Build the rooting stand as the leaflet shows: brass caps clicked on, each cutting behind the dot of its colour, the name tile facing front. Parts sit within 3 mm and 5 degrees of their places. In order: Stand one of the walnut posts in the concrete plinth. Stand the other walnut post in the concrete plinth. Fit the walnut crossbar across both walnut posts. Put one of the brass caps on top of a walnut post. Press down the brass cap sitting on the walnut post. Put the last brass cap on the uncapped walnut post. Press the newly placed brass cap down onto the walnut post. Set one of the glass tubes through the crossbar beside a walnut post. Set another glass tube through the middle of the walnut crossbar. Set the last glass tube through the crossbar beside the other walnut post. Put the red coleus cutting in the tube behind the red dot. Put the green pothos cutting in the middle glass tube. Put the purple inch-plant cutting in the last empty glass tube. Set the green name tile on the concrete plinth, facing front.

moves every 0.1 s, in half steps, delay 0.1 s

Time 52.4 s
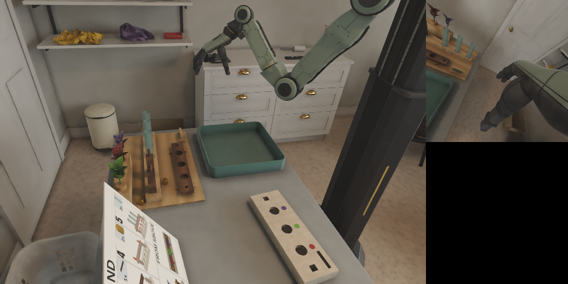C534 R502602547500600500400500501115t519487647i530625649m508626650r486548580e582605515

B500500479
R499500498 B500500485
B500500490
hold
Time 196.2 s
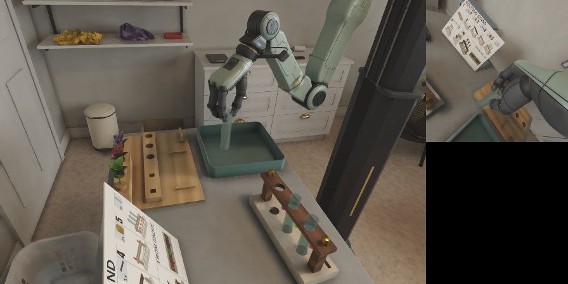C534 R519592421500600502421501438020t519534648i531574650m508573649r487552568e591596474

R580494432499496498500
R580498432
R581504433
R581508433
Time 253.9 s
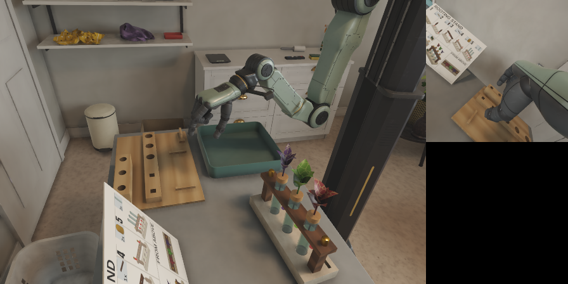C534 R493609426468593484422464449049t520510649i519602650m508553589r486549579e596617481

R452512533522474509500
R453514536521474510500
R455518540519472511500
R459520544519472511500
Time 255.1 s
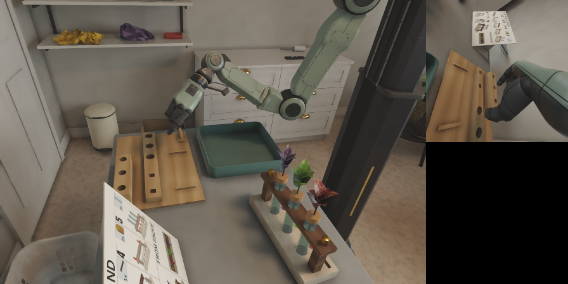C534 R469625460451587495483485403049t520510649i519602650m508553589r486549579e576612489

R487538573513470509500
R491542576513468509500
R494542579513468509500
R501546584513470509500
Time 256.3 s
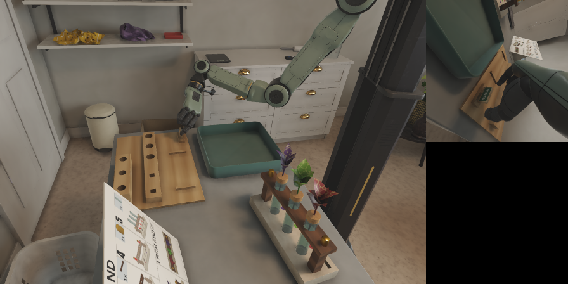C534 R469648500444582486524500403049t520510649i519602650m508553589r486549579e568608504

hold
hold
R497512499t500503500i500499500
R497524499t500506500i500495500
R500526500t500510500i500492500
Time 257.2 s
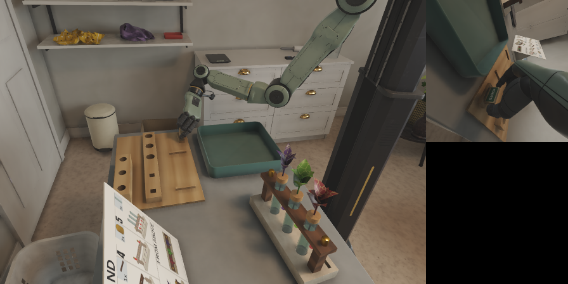C534 R469654500444582486524500403030t520523649i519590650m508553589r486549579e568608503

Rt500503499i501494499
Rt501514498i502484497m500499497r500500497
Rt502523496i503476495m500499496
R500496500t501520497i502480496r500500496
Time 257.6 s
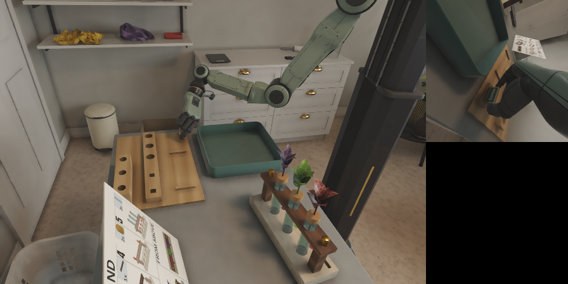C534 R469654500444582486524500403027t520523648i520587650m508552588r486549578e568608503

R500480500t501518496i502481496m500500496r500500497
R500462500t501515497i502485497m500500496r500500497
R500446500t501512498i502488498m500500496r500500497
R504440498t500509499i501490499m500500496r500501497
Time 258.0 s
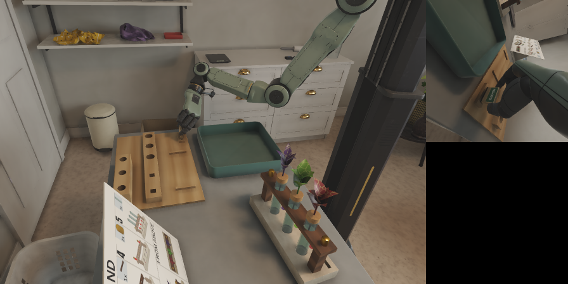C534 R469646500444582487524500403027t520523648i520587650m508552582r486549574e568608504

R516446492t500508499i501491499m500500496r500501497
R534458483503500501500t500507499i501492499r500501497
R558470469507500501500t500506499i501493499m500501497r500501497
R577476458512500501500t500504499i500495499r500501498
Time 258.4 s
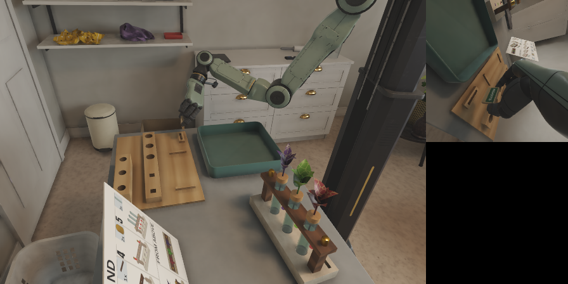C534 R474637497444582488523502403028t520523649i520587650m508552578r486550570e574610501

R587482450516498501500i500496499m500501500r500501500
R591486444519496502500m500500502r500500501
R590490438522496500500t500507499i501494499
R589492436525496501500t500510499i501491499
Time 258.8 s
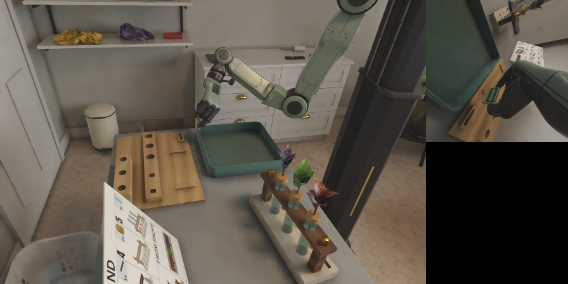C534 R494633486443582499524516404029t519522648i519587650m508553578r486551570e591616491

R588494434525496501500t501511499i502489499m500501499r500501499
R587494433525496501500m500501498r500501498
R578496437521496503500t501509499
R567498442516496501500t501508499i501492498m500500498
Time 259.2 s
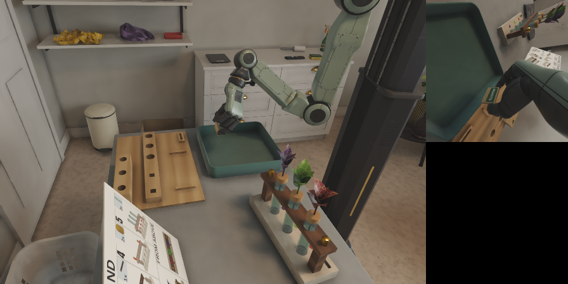C534 R515631470441579516526537411028t519523649i520587650m508554577r486551568e609618486

R562498445515496499500t500505500i500495499
R556498446513496500500t500504500i500496499m500499502r500499502
R554500447512496501500i500495499m500499503r500499503
R552500448509496500500t500506499
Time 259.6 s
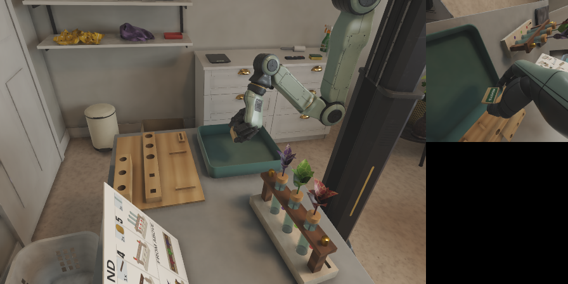C534 R528631458440576524528548417029t519522649i519587650m508553578r486551570e618618489

R551500446506496499500
R550502447504496500500t500507499i501494499
R550502444503496501500t500507499i501493499r500500499
R552502439t500508499i501492499m500501499
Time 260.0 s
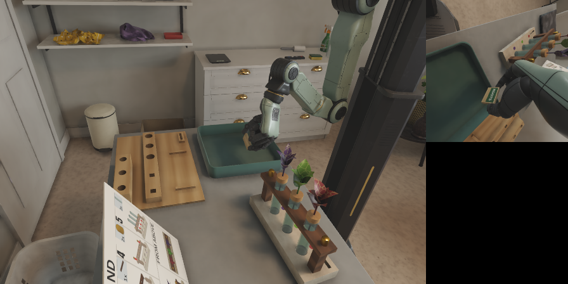C534 R538631447439575526529552420028t519522649i519587650m508553579r486550571e620617494

R555502435499498498500m500501498r500501498
R556502428496498497500r500501498
R557504421494498496500m500500498
R557506416488498495500
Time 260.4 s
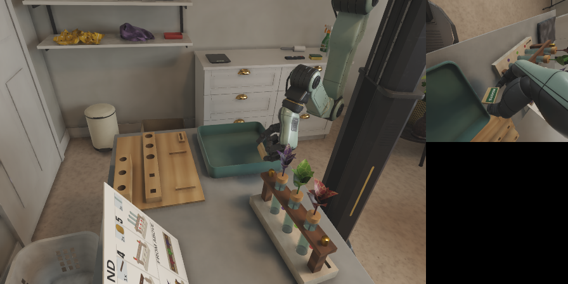C534 R550631432439575525530551420029t519523649i519587650m508554577r486551569e616617495

R555506413484500495500
R553506409482500495500
R551508408479500495500
R545508406475500494500
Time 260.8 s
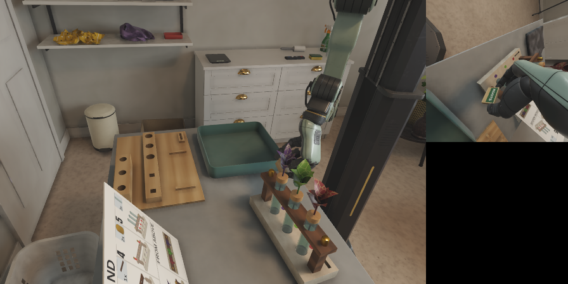C534 R564633409441579516531540414029t519523649i519587650m508554576r486551568e612618491

R541510406472500494500t501507499i501493499m500500501
R537512404471500494500r500500501
R533514404471500494500
R528516404472498494500
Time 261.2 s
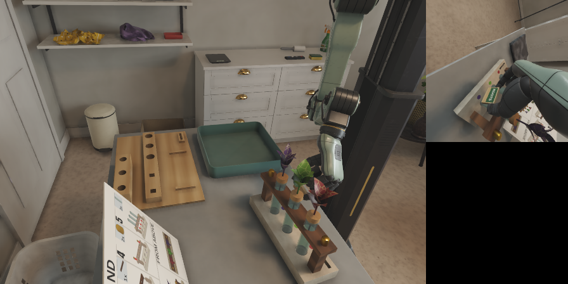C534 R571635389443582502531524408029t519523649i519587650m508554577r486551569e610618487

R525518401473498495500
R520522401476498496500
R512524403479498497500
R506526417483498497500
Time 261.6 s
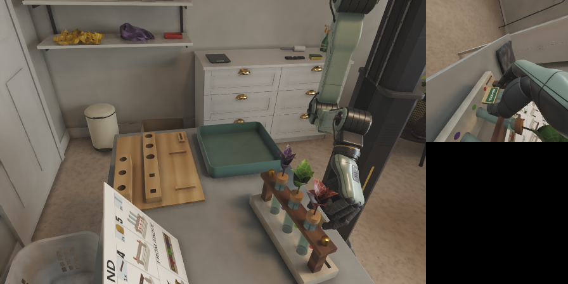C534 R577639367445583488531507405029t520522649i519587650m508554577r486551569e608618479

R501528435490498498500
R498526456495498498500
R497522477
R496516491
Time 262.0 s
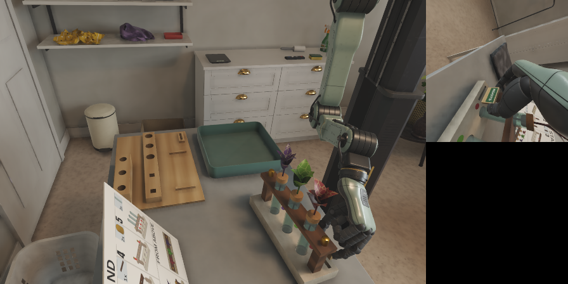C534 R577646353446582483532501405029t520523649i519587650m508554577r486551569e608617473

hold
hold
hold
R500500500498500501500
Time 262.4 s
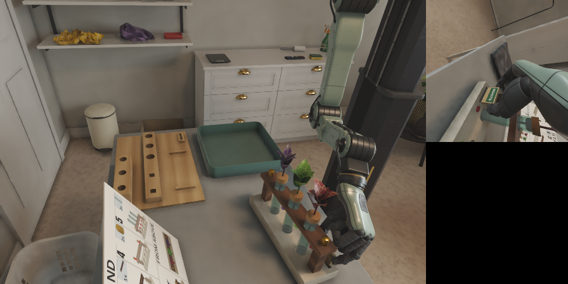C534 R577647353446582482532500405029t520522649i519587650m508554577r486551569e607617473

hold
hold
R500500500501498497500
hold
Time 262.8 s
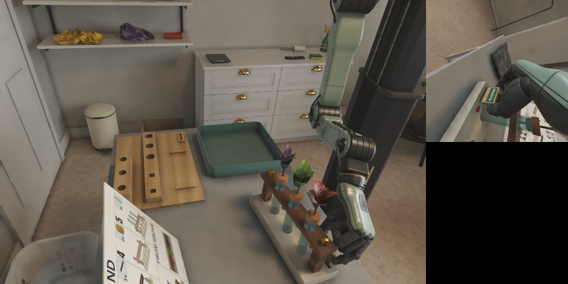C534 R577647353446582481533500405029t520522649i519587650m508554577r486551569e607617473

R499504498500500496500
R497506499502500495500
R497510499
R500512500
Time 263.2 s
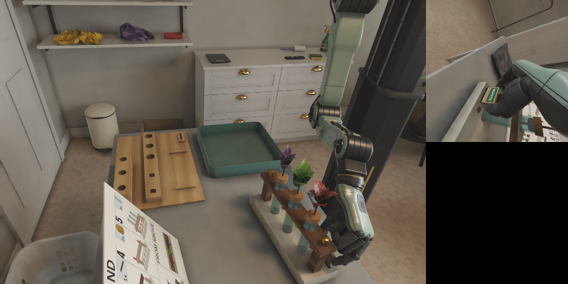C534 R577648353449584482533500406029t520522649i519587650m508554577r486551569e607617473

R500508500
hold
hold
hold
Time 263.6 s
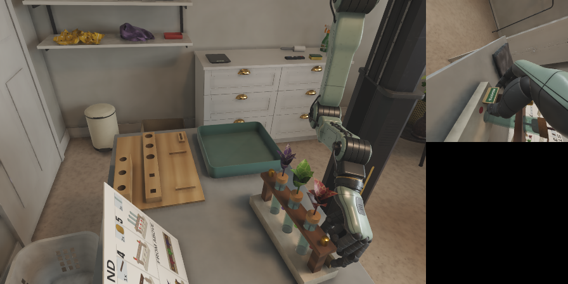C534 R577649353449584482533500406029t520523649i519587650m508554577r486551569e607617473

hold
R500506500
R500512500
R501512502
R501508502
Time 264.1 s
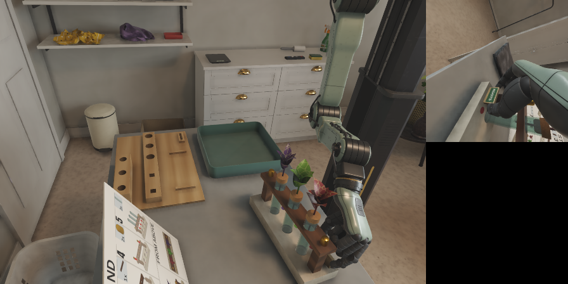C534 R577651353449584482533500406029t520523649i519587650m508554577r486551569e607617473

R500506500
hold
hold
Rt500508499r500500499
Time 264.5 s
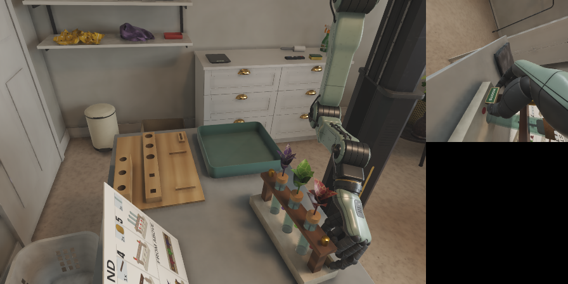C534 R577652353449584482533500406029t519523649i519587650m508554577r486551569e607617473

hold
Rt500507499m500500499
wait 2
Rt501504500i501496500
Rt501500500i500500501m500500501
Rt500499500i500501500
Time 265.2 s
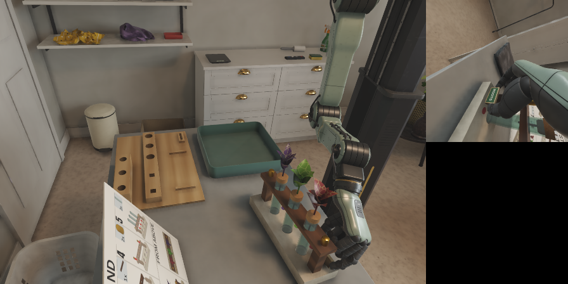C534 R577652353449584482533500406029t519522649i519588650m508554576r486551568e607617473

hold
Rt500499500i500501499
Rt500499500
Rt500495500i500505500r500500501
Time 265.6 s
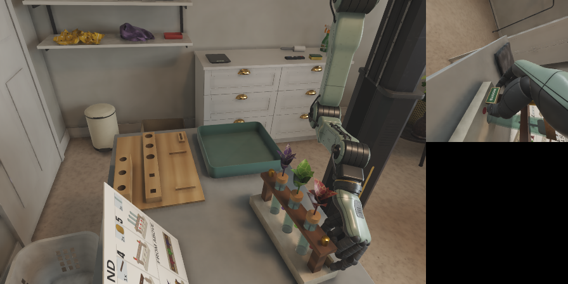C534 R577652353449584482533500406032t519521649i519590650m508554577r486551568e607617473

Rt500492500i500509500m500499506r500498505
Rm500500507r500497508
Rt501496500m500500507r500497508
Rm499500507r500499506
